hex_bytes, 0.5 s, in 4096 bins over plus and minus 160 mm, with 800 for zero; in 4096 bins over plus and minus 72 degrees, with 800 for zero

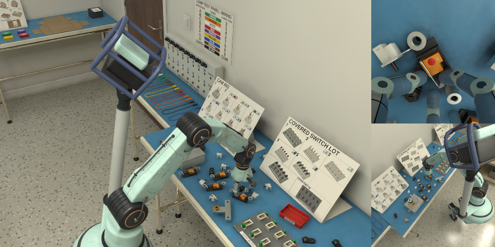R 242 1258 1329, -1 100 0, -100 -1 6, 19, tips 0 -18 146, 15 9 146, -15 9 146. Base. Camera 1284, 0 55 83, 100 1 0

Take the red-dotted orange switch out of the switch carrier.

815813802800800800F8D80086A8037A07CF8028597D1800800800800
